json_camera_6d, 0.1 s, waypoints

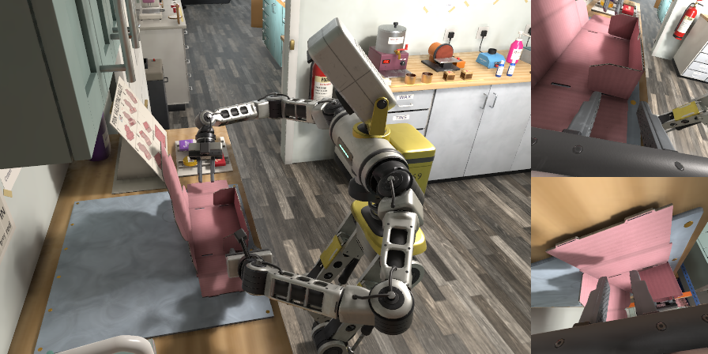R -198 6 1442, 5 97 -23, 100 -4 6, 28. L -59 201 1160, -19 -12 97, 98 -11 18, 50. Base. Camera 842, 1 -84 -55
{"right": {"position": [-0.198, 0.006, 1.442], "rotation": [-0.052, 0.232, 0.971, 0.997, -0.037, 0.062], "gripper": 0.028}, "left": {"position": [-0.059, 0.201, 1.160], "rotation": [-0.082, -0.987, -0.138, 0.978, -0.106, 0.177], "gripper": 0.050}, "base": [0.000, 0.000, 0.000]}

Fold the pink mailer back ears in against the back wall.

{"right": {"position": [-0.226, 0.009, 1.439], "rotation": [-0.001, 0.222, 0.975, 1.000, 0.013, -0.002], "gripper": 0.028}, "left": {"position": [-0.056, 0.210, 1.141], "rotation": [-0.103, -0.994, -0.031, 0.979, -0.107, 0.176], "gripper": 0.049}, "base": [0.000, 0.000, 0.000]}
